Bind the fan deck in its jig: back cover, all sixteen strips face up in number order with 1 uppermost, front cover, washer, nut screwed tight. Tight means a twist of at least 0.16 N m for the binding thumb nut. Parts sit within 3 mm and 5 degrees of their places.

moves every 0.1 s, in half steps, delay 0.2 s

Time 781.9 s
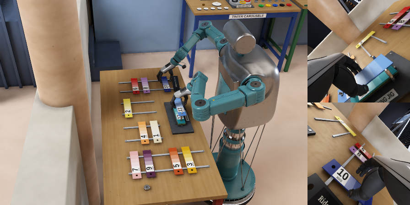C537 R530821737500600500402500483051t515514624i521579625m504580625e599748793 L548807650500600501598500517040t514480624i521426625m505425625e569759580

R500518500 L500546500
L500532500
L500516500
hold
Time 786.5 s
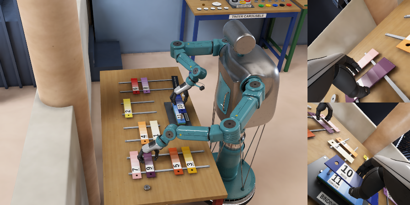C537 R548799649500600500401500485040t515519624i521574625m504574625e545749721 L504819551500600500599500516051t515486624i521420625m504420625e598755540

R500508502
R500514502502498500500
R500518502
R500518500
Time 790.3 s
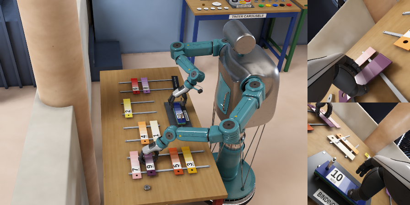C537 R543801656500600501401500484051t515514624i522579625m504580626e546750728 L506819555500600500599500515040t515481624i521426625m504426625e598756540

R441488592 L537466585
R438502595 L540466592
R438510595e544498602 L542468592e496488501
R440520594e548500591 L544470592e489486506
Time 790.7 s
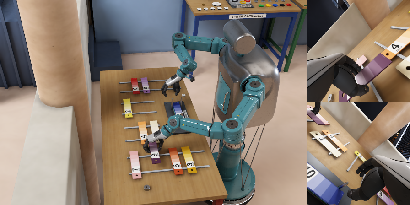C537 R532798673500600501401500484051t515514624i522579625m504580626e551747750 L512813570500600500599501516040t515481624i521426625m504426625e600754538

R441528592e550504581 L542468594
R441534592500502500500e549510571 L542468594
R441536592e549510561 L540468593
R441536590e545508550 L540468592
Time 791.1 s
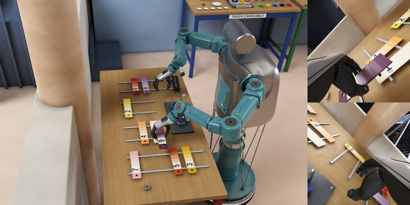C537 R520804693500600501401500484051t515514624i522579625m504580626e561748768 L522806590500600500599500516040t515481624i521426625m504426625e597752540

R441536590e540506541 L542468592
R441536590e535506534 L542470592
R441534590e530504527 L542470594
R443534590e523504520 L543478596
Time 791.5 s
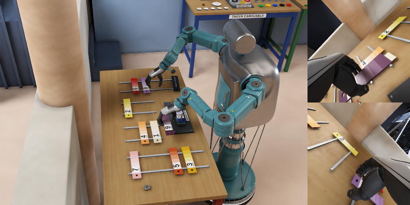C537 R506812714500600501401501484051t515514624i522579625m504580626e570749777 L531799612500600500599500516040t515481624i521426625m504426625e588750547

R446532586e516506513 L543486596
R457526568e509504508 L543494596
R468516546 L543500596
R484508522 L543504596
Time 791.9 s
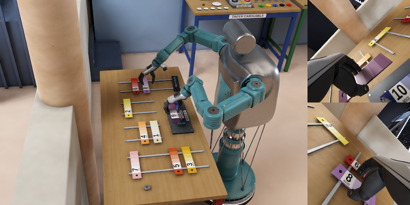C537 R495818730501600500401501484051t515514624i522579625m504580626e573750780 L541796632500600500599500516040t515481624i521426625m504426625e576750561

L540508590e460496587
L528514565e473482565
L516518537e486488538
L508514515
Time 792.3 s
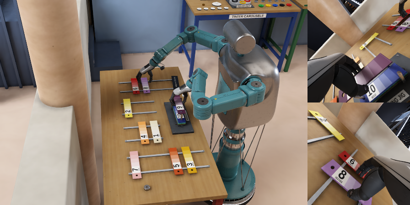C537 R494819732500600500401500484051t515514624i522579625m504580626e573750780 L548798648500600499599500516040t515481624i521426625m504426625e568750578

hold
hold
hold
L498506500
L496514499
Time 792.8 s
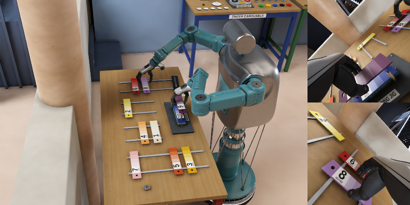C537 R494819732500600501401500484051t515514624i522579625m504580626e573750780 L549799650500600500599500516040t515481624i521426625m504426625e567750581

L496518499
L498516500
L500516500
L502516500
